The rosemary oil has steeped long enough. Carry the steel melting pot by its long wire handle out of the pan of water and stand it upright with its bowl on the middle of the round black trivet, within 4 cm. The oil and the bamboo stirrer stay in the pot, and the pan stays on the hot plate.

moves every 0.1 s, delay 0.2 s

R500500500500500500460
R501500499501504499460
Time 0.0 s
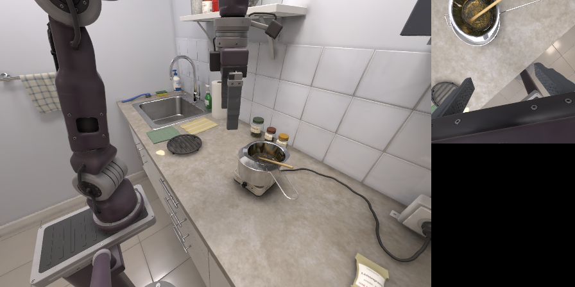C534 R506548349501600501507501400110e448492325

R504501498502510497460
R507503495504520494500
R512504492507530491464
R515504490510540490500
R517505489514546491500
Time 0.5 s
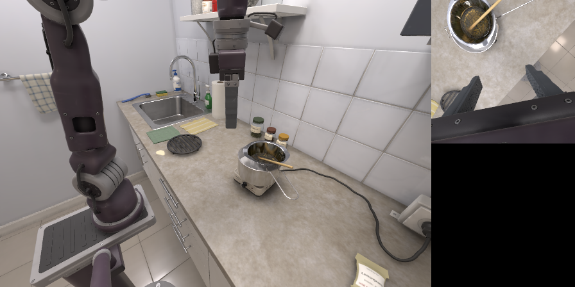C534 R508549347508600505484506402066e444491325

R518506488516549493500
R518506487518550495500
R517506486519551498500
R517506486520550502500
R516507487520549505500
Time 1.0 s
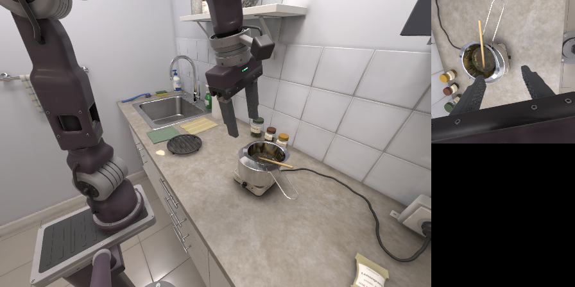C534 R517552341527595517420532449066e437490325

R516508487520548508500
R516509487520548510500
R516509487520548513500
R515510488519548514500
R515511487519548516500
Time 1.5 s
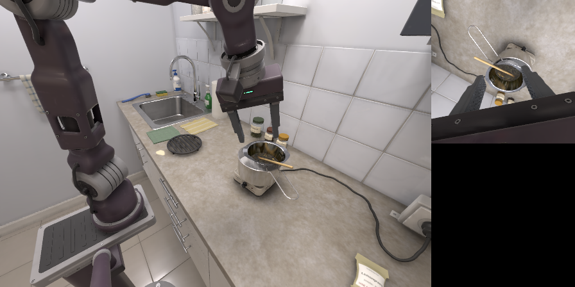C534 R525556335531592524408522533066e442491322

R515511488519548516500
R515511489519548517500
R514512489518548518500
R514513489517547519500
R514514489516547520500
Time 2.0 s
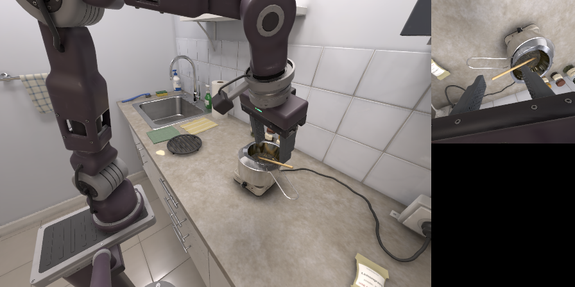C534 R532562330527592530461481590066e453493319

R514514490516548520500
R514514491516548521500
R513514492515547521500
R513516492514547522500
R512517493512546523500
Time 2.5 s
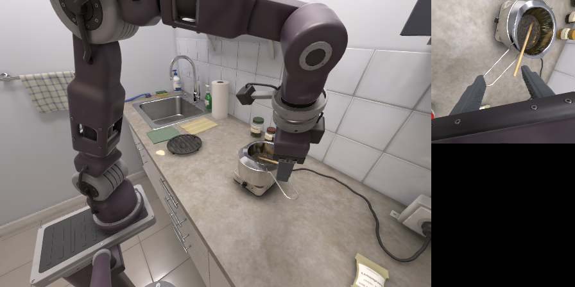C534 R539568325521591536545459579066e466498316

R512516494511544523500
R510516495510541522500
R508513496508533517500
R505510498505524512500
R503505499503514507500
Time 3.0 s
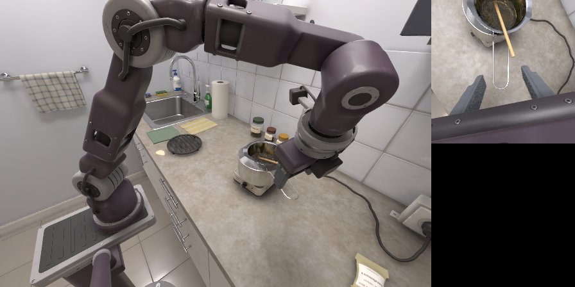C534 R544576322514591540595477521066e477505315

R501502500501506503500
hold
R500500500
hold
R500501500
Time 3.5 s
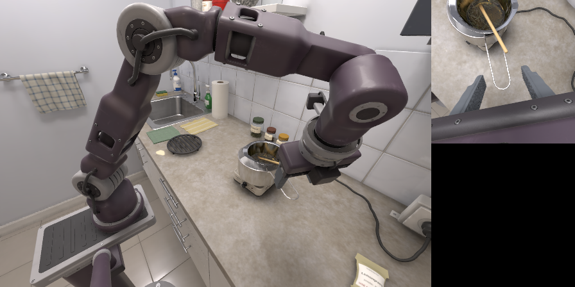C534 R544577322513591540598483508066e479506315

R500507504501500501500
R500514509504499503500
R499524516507499507500
R498530520510499510500
R498535525512499511500
R498537526513499511500
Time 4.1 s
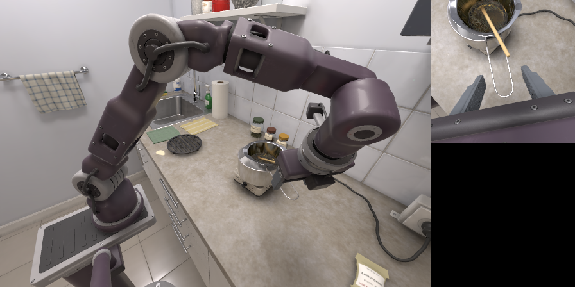C534 R544585327505588548599490508066e484510314

R497535526509499508500
R498530522505500504500
R498522516
R499514510
R500506504
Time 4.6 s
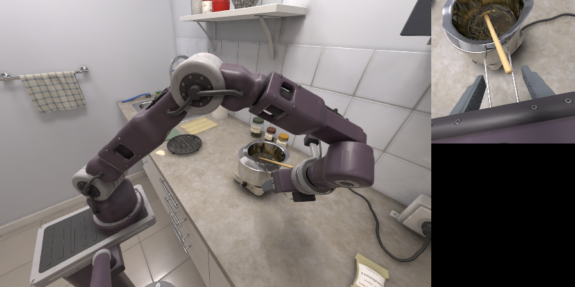C534 R543601338495581559600500508066e493519314

R500502502
hold
R500500500500500500460
R500500499500500500460
R500500499500500500460
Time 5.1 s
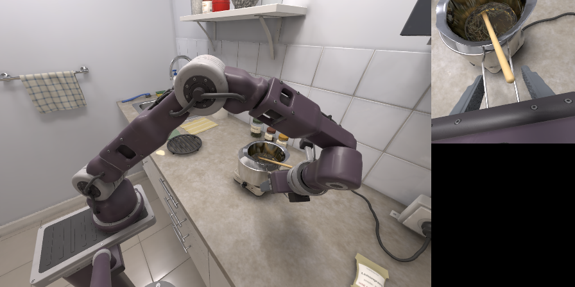C534 R543603339495581559600500508066e494519314

hold
R500500500500500500460
R500500500500500500461
R500499500
R500494500
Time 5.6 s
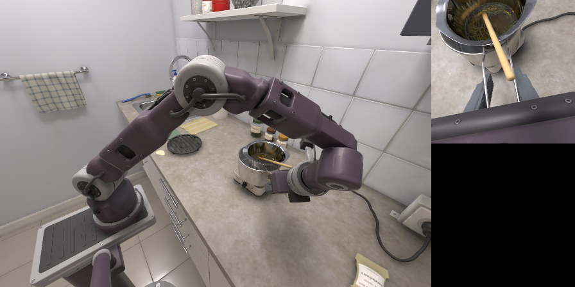C534 R543603339495581559600500508039e494519314

R500488500
R500479500
R500472501
R500468501
R500468501
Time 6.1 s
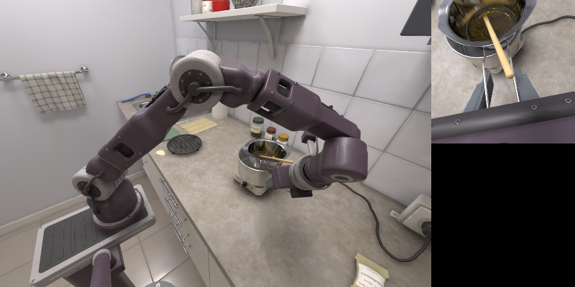C534 R543596339495581558600500508039e491517315

R500475500
R500482500
R500491500
hold
hold
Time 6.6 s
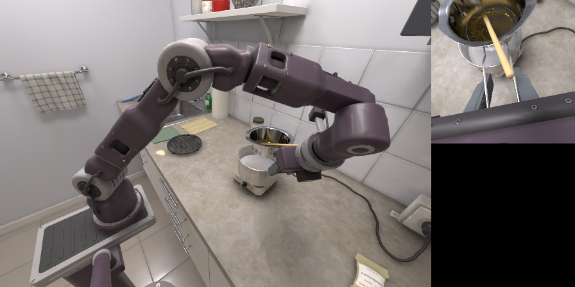C534 R543585339495581558600500508039e489514315

hold
hold
R497499505501499500500
R492499512501497500500
R486499522501496500500
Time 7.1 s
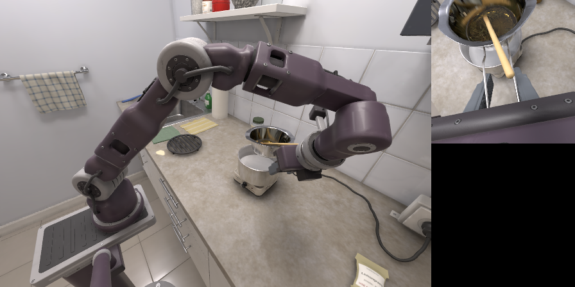C534 R543585340495581558600500509039e488514315

R480500529501494500500
R474499537501493501500
R468499543502491501500
R464498547502491501500
R462499547501490500500
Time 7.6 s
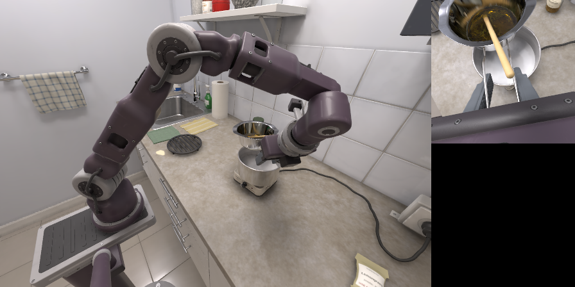C534 R532585354489581557598500519039e482508322

R460499546501490501500
R460499545501490501500
R459498544502490501500
R457498544501490501500
R456499542501490501500
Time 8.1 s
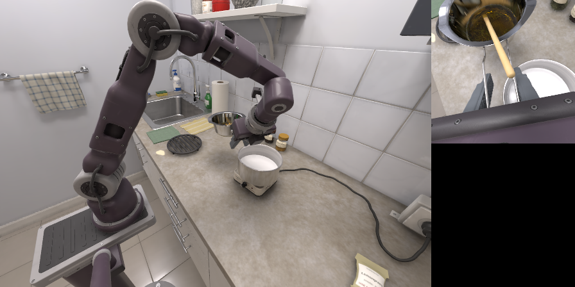C534 R513585376480581555594500534039e473502332

R456499541501490501500
R455500539502491501500
R454502539502491501500
R455510536501491501500
R458520533501491501500e500503514
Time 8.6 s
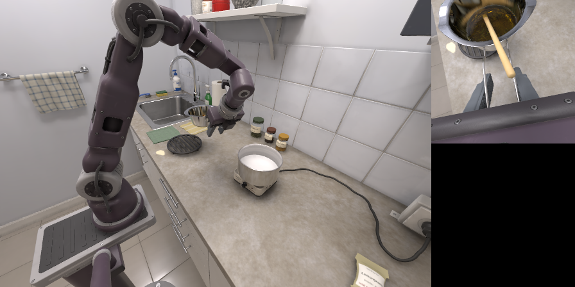C534 R492586396472581552588500548039e464499338

R464533527502492501500e510508515
R471543521502494501500e518514518
R480549514501496501500e525519520
R487552509e529523519
R494548504501499500500e530524516
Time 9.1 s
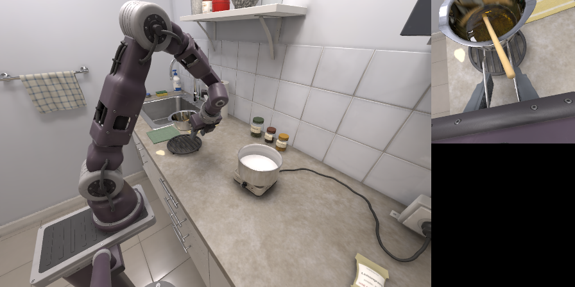C534 R475602408466581548581500558039e468503347

R497540501501499500500e526522511
R500529500e521518507
R500520500e516514504
R501513500e511510502
R501511500e509508501
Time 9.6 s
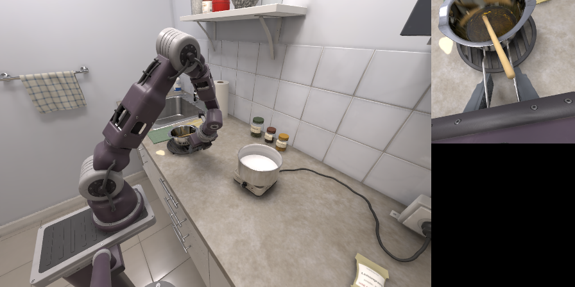C534 R473620410465581548580500559039e479513353

Re506505500
hold
hold
R500500500
hold
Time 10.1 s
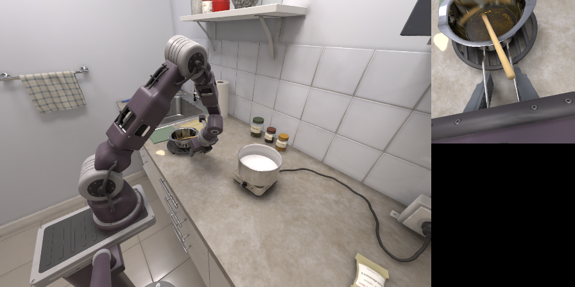C534 R473623410465580548580500559039e481515354

hold
R500501500499500500527
hold
hold
hold
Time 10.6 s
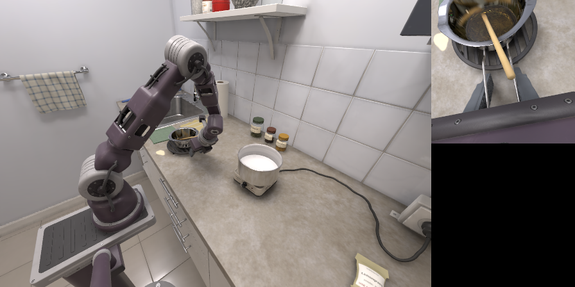C534 R473623410464580548580500559039e481515354

hold
hold
R502497498
R504491494
R508482489
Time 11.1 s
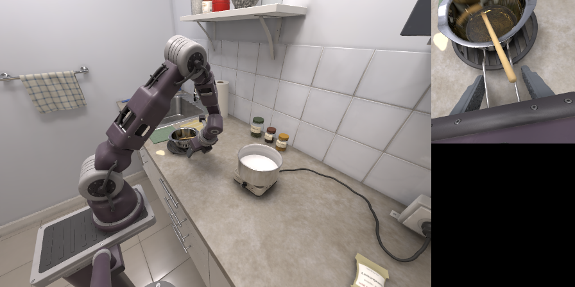C534 R473623410465580548580500559066e481515354

R512472483
R515465479
R517462477
R517461477
R516462478
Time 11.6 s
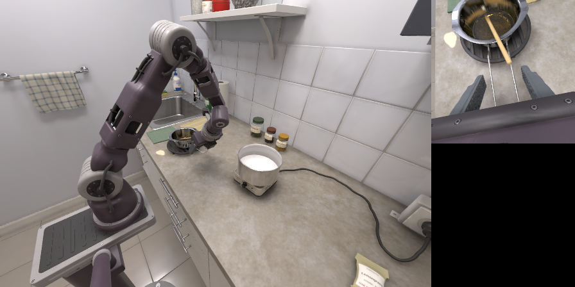C534 R479610401465581548581500559066e474506346

R514466480
R510475486
R506484492
hold
hold
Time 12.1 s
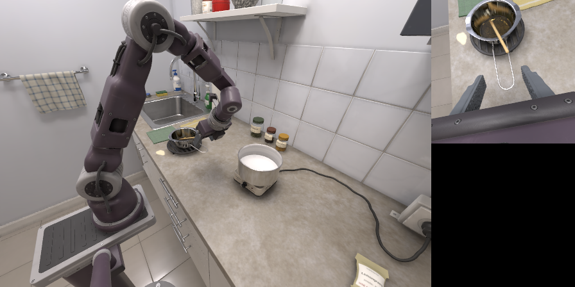C534 R485595393465581548581500559066e468501339

R500500500
hold
hold
hold
hold
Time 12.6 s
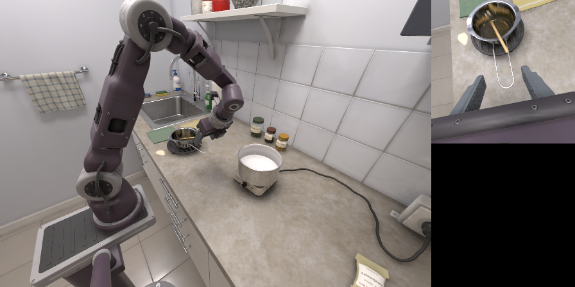C534 R485595393465580548580500559066e468501339

hold
hold
hold
hold
hold
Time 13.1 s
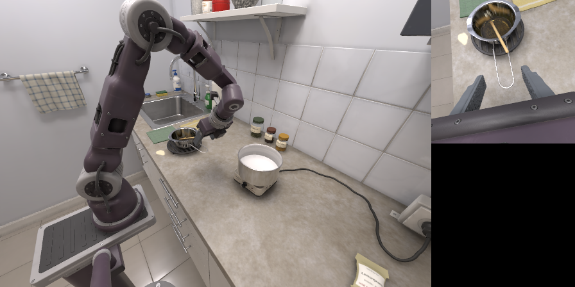C534 R485595393465580548580500559066e468501339

hold
hold
hold
hold
hold
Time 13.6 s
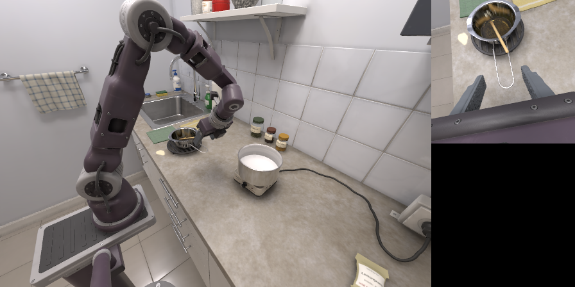C534 R485595393465580548580500559066e468501339

done
